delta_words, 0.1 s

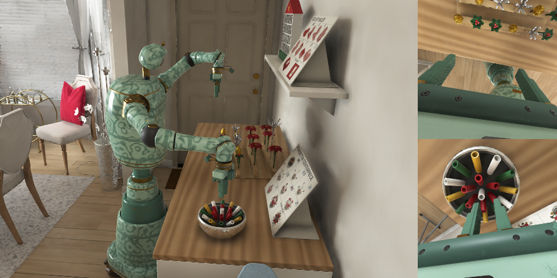R 74 705 1243, 1 100 1, 46 -2 89, 24. L 59 453 2008, 1 100 0, -9 0 -100, 110. Base. Camera 1691, 1 35 94, 100 -2 0

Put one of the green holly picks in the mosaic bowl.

R left 1 down 23 near 9 tipaway 0 L right 0 B500500500
